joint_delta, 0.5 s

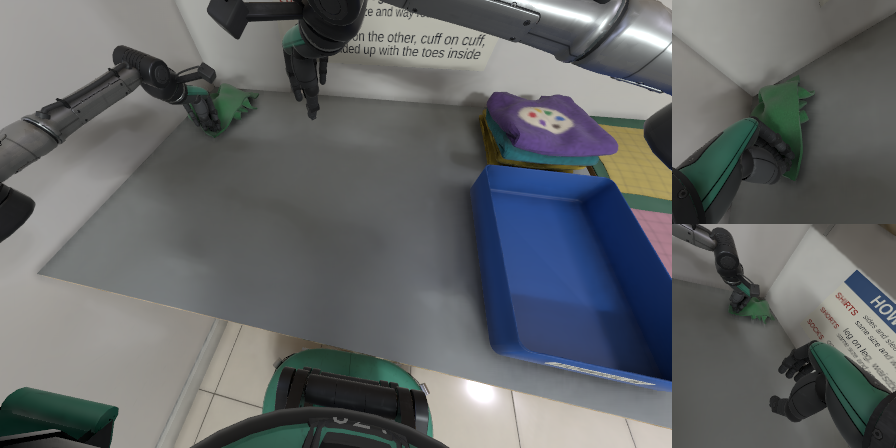R joints 108 14 -81 93 60 -69 50, 568 129 176, 13 8 -99, 84 53 15, 36, tips 15 21 125, 21 72 126, 4 72 125, -13 73 121, -28 75 109. L joints 86 56 -70 64 63 -54 26, 700 450 17, 1 0 -100, -97 -25 -1, 0, tips 14 -44 123, 23 -52 126, 3 -50 125, -13 -50 122, -28 -53 109. Torso joints 148. Base. Head 9 43. Camera 188 12 391, 53 11 -84, 15 -99 -4

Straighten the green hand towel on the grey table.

R500500500500500500500499t500500500i500500500m500500500r500500500l500500500 L447626507727484495583500t504470486i497520491m501509496r500503500l500504500 B500500500 E499500
